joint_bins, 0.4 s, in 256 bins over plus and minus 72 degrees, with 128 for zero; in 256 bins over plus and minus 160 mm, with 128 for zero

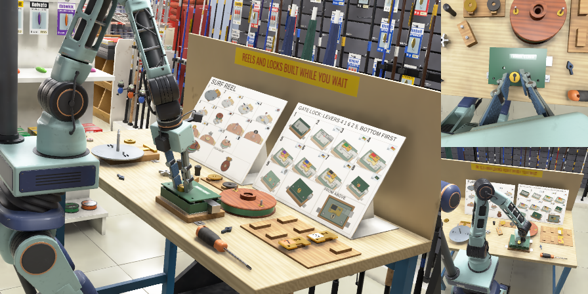R joints -3 16 -62 141 57 43 -126, 294 -207 942, 33 12 -93, 36 -93 0, 27. Torso joints 358. Base. Camera -475 -1557 1480, 53 81 -27, 85 -52 9

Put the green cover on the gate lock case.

131 130 131 129 132 128 124 28 128 128 128 128
